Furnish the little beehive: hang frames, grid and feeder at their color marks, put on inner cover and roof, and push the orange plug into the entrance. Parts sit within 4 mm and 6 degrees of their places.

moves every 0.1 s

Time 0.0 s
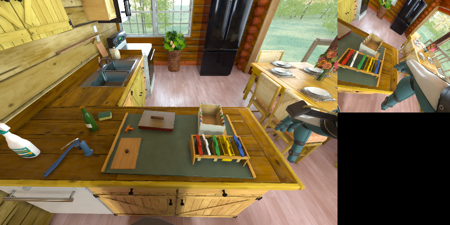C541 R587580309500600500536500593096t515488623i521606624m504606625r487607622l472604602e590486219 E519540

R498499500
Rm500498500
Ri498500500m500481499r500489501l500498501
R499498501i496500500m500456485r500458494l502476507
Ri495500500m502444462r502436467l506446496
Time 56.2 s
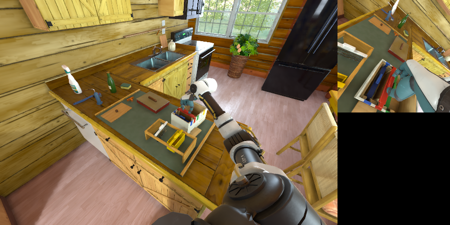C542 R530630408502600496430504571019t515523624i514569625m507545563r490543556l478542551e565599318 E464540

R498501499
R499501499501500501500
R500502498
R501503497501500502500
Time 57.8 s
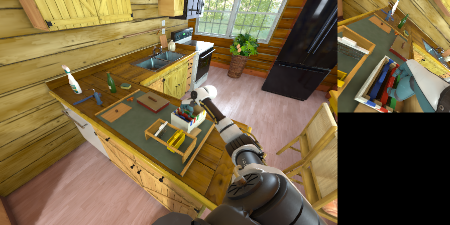C542 R530638408499600499430500571019t514523624i514569625m507545563r490543556l478542551e567601315 E464540

hold
hold
hold
R500498498t501510498i502490498
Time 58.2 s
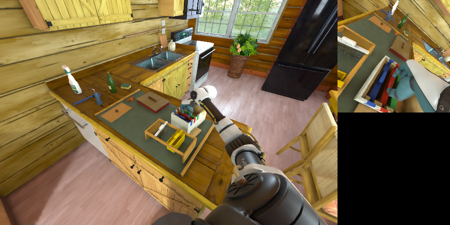C542 R530638408499600499430500571019t514523624i514569625m507545563r490543556l478542551e567601316 E464540

Rt501504499i501496499
Rt500499500i500501500
Rt500497500i500503500
Rt500495500i500505500
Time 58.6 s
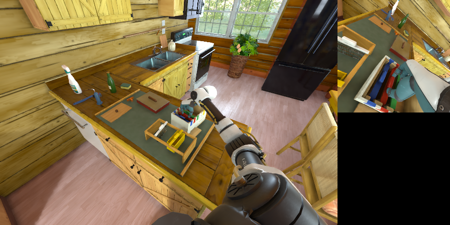C542 R530639408499600499430500571022t514521624i515571625m507545563r490543556l478542551e567601315 E464540

Rt500494500i500507500m500499505r500499502l500500502
Rt500497500i500504500m500499506r500498506l501498505
Rt501499500m500500507r500498504l500499503
Rm500500506r500498506l501498505
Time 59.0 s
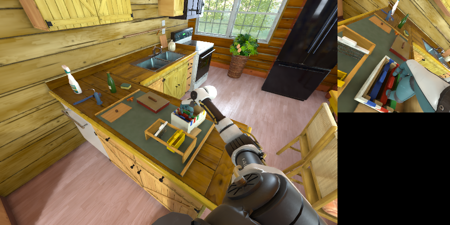C542 R530638408499600499429500571029t514517624i515577625m507544569r490541560l478540555e567601315 E464540

Rm500500505r500499505l500499504
hold
hold
R499492498r500500501l501500501
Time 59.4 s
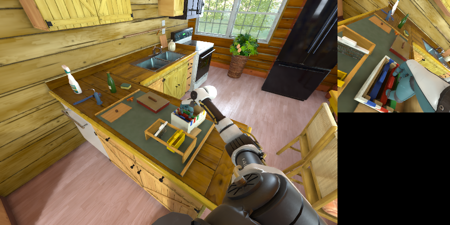C542 R530638408499600499430500571029t515517624i515577625m507544573r490540565l478539559e567601315 E464540

R497486497500502500500m499500501r500500501
R493480494501507500500
R488478490500512500500
R483480487500515499500
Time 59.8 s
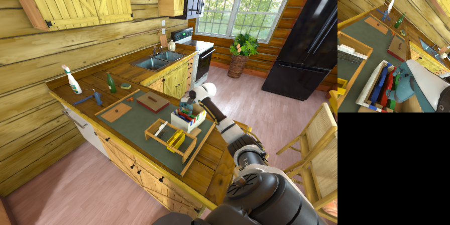C542 R528632406499600499436500577029t515517624i515577625m506544574r490540566l479539559e569601314 E464540

R481486486500517499500
R480492486500518500500
R480495486500519500500
R481497487500519500500
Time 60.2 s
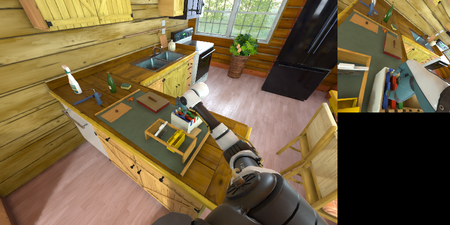C542 R520628401499600500457500590029t515517624i515577625m506544574r490540566l479539559e564607312 E464540

R481497487500519500500
R481498487500519500500
R482498486500518499500
R482498486500519499500
